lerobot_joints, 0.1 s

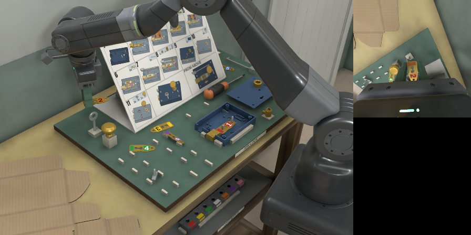R joints -17 55 55 0 70 -35, 700 122 956, 1 0 -100, 78 -62 1, 27. Torso joints 480. Base. Camera -36 885 1694, 40 -68 -61, -85 -52 2
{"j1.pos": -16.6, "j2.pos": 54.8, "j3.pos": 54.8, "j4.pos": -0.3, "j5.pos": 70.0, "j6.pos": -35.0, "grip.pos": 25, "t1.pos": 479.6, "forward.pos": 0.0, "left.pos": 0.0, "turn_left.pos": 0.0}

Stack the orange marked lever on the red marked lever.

{"j1.pos": -15.9, "j2.pos": 48.4, "j3.pos": 65.8, "j4.pos": 0.0, "j5.pos": 66.1, "j6.pos": -49.2, "grip.pos": 0, "t1.pos": 479.6, "forward.pos": 0.0, "left.pos": -0.1, "turn_left.pos": 0.0}
